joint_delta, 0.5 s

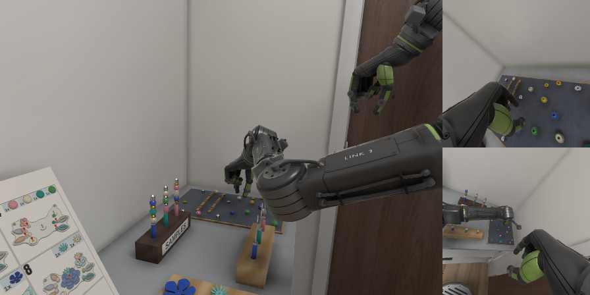R joints 155 10 -100 119 113 -73 103, 292 40 369, 0 0 -100, 100 0 0, 15, tips 15 26 125, 15 68 125, 7 43 74, -10 40 66, -22 39 60. L joints 61 20 -61 76 37 -69 38, 627 82 73, 0 0 -100, -98 18 0, 13, tips 15 -27 124, 15 -67 125, 7 -43 74, -10 -40 66, -21 -39 60. Torso joints 472. Base. Camera 63 718 404, 71 -68 -21, -69 -73 3

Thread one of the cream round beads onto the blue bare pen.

R498498498497499500498499t500500500i500501501r500500500l500500500 L500499500495501502497500t500500500i499500499m499500500r500500500l500500500 B516584406
